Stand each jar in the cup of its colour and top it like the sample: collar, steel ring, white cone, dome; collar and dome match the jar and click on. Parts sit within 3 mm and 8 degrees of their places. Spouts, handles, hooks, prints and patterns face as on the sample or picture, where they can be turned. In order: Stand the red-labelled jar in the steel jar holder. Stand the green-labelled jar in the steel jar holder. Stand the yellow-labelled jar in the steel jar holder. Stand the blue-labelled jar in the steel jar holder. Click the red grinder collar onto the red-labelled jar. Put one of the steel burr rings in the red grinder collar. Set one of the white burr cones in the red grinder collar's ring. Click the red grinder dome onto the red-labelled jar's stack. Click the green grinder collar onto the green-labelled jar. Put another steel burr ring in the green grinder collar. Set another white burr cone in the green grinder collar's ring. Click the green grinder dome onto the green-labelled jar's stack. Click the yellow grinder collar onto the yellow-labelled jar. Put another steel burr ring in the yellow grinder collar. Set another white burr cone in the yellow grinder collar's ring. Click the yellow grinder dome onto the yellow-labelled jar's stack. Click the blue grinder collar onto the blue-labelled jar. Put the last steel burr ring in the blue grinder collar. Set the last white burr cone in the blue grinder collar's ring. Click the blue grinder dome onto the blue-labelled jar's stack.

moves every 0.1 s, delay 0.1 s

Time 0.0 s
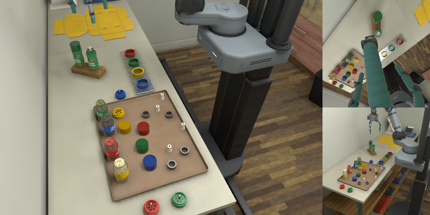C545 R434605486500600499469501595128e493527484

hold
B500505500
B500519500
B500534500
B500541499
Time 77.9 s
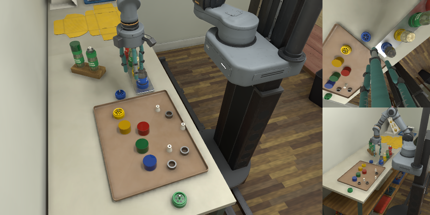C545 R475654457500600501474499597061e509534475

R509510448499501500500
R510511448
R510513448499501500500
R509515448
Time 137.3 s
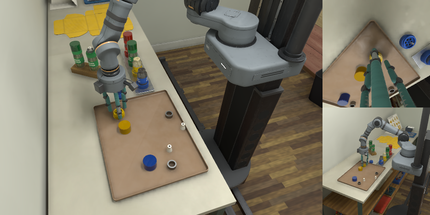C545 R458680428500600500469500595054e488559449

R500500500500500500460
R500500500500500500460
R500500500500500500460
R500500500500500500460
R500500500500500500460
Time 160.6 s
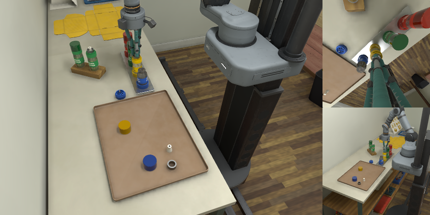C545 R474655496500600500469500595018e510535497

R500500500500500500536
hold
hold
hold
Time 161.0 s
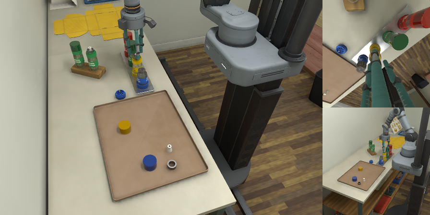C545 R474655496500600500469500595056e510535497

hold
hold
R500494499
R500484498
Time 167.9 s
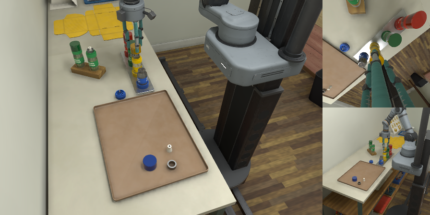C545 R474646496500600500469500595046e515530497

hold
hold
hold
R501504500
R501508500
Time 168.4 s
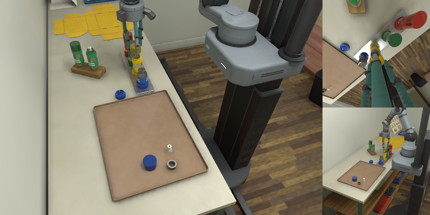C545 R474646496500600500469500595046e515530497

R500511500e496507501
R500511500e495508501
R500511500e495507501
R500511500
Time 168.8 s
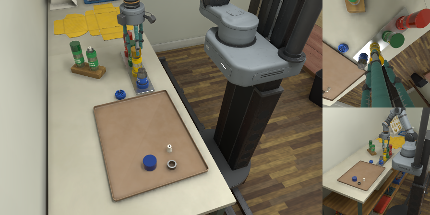C545 R474651496500600500469500595046e513532497

R500510500
R500508500
R500509500
R500509500
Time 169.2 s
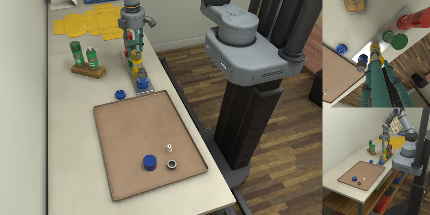C545 R474655496500600500469500595046e510535497

R500511500
R500513500
R500515500
R501514500
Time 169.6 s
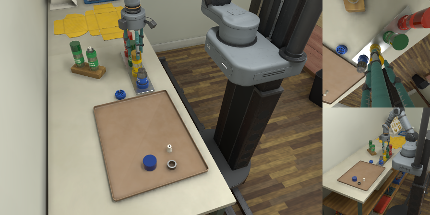C545 R474655496499600500469500595046e510535498

R501507500
R501498500
R501495500
R501493500
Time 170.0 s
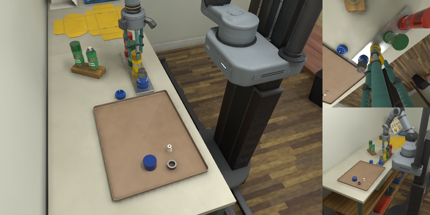C545 R474655496499600500469500595046e511535497

R501495500
hold
hold
R500502500
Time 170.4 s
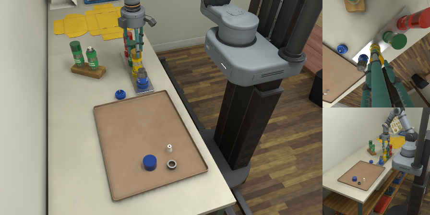C545 R474653496499600500469499595046e511534497

R501504500
R501504500
R501504500
hold
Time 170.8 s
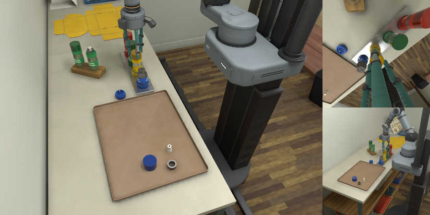C545 R474655496499600500469499595046e510534497

hold
R500501500500500499510
R500501500500500499508
hold
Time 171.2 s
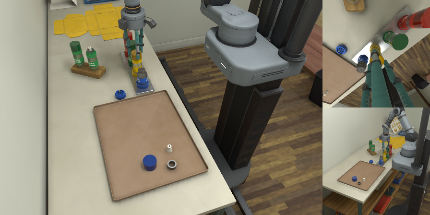C545 R474655496499600500469500595050e510535497

hold
R500498500
R500489500
R499479497
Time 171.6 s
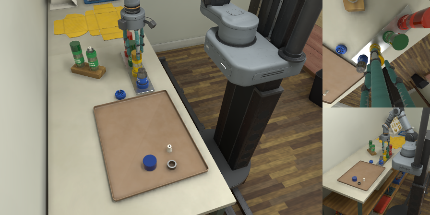C545 R474655496500600500469500595054e510535497

R493475484
R485479469
R479490457
R477503453
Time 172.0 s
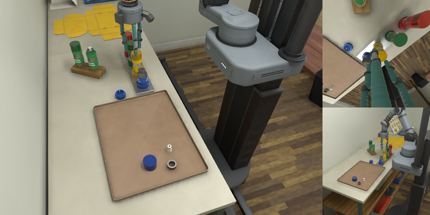C545 R471646489499600500469500595054e513531494

R477513452
R479520454
R481529460
R484537468
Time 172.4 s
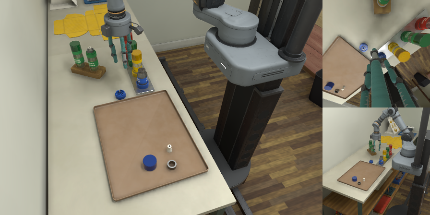C545 R461652467501600501469500595054e499538477

R489543478
R494543487e480529487
R498533494e488525494
R499521499
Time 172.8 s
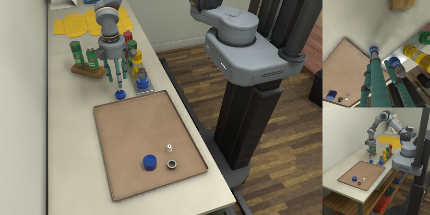C545 R457668458501600501469500595054e491548471

R500511501
R500504501
hold
hold
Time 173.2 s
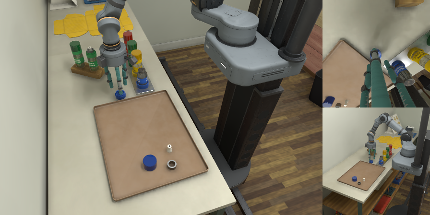C545 R456673458500600500469500595054e489552470

hold
R500504500
R500508500
R500512500
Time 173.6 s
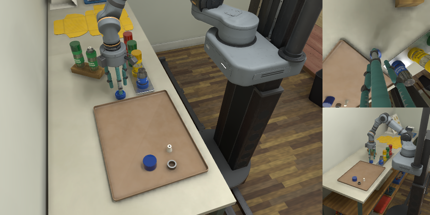C545 R456674458500600500469500595054e489552470

R500514500
R500513500
R499509500
R500504500
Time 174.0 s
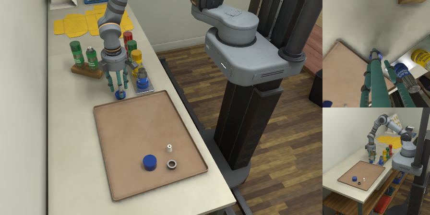C545 R456679458500600500469500595054e487556469

hold
hold
R500500500500500500460
R500500500500500500460
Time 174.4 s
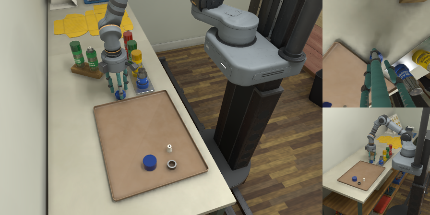C545 R456680458500600500469500595054e486557469

R500500500500500500460
R500500500500500500460
R500500500500500500460
hold
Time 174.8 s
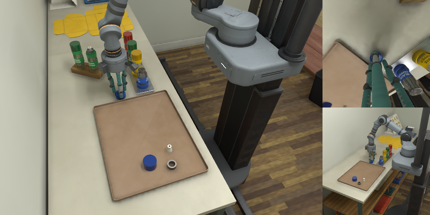C545 R456680458500600500469500595039e486557469

hold
hold
R500496500
R500490500
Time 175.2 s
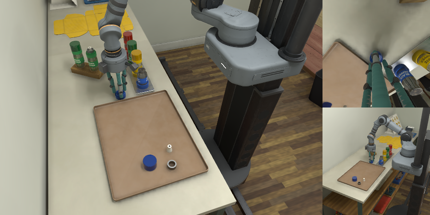C545 R456680458500600500469500595038e486557469

R500481500
R501473501
R504464503
R508458506
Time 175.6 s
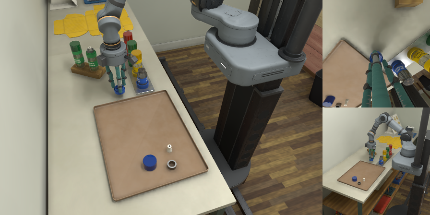C545 R457669458499600500469500595038e491548471

R515457510
R523462515
R530470520
R535479524
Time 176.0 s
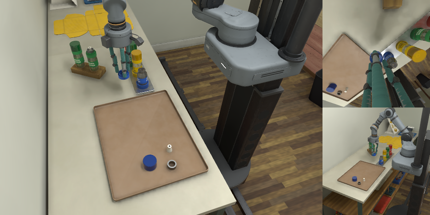C545 R466652465499600500469500595038e504535478

R536489525
R534499523
R525507516
R513511508
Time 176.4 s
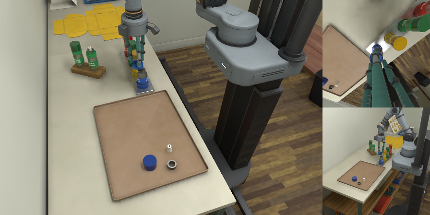C545 R479650474499600500469500595038e513530484

R505511503
hold
hold
hold
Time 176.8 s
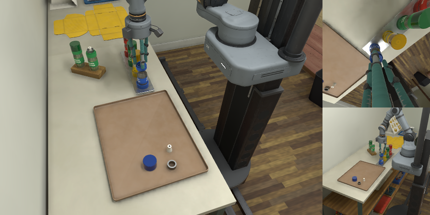C545 R481653475500600500469500595038e513531485

R500500500
hold
hold
hold
R500504500
